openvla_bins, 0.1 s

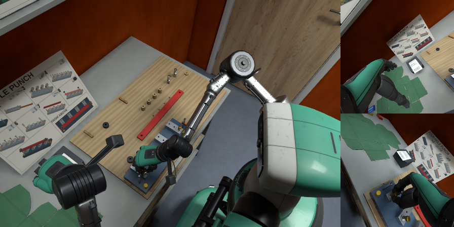R -93 209 901, -10 55 83, -99 -12 -4, 5, tips 15 36 124, 24 55 126, 6 57 125, -10 42 56, -22 42 51. L -238 161 584, -8 55 83, 83 50 -25, 96, tips 15 12 123, 21 -106 124, 4 -106 125, -13 -107 122, -28 -104 102. Base. Camera 1813, 8 -55 -83

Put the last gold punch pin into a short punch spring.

128 129 130 128 128 128 0 128 128 128 128 128 128 128 128 128 128 128 128 128 128 128 128 128 128 128 128 128 255 128 128 128 128 128 128 128 128 128 128 128 128 128 128 128 128 128 128
